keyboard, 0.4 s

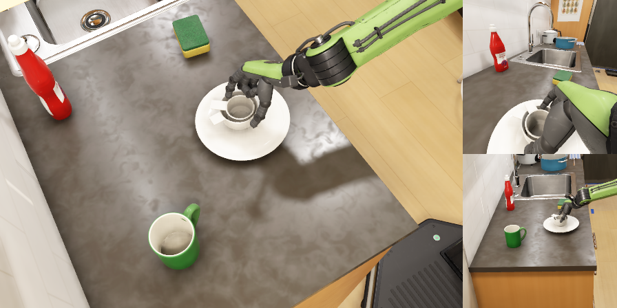R -20 781 517, -43 85 -31, -58 1 82, 49, tips 15 3 125, 15 91 126, 6 44 73, -10 40 65. Camera 843, -5 88 46, 100 5 0

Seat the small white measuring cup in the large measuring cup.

> d1 r37 e10
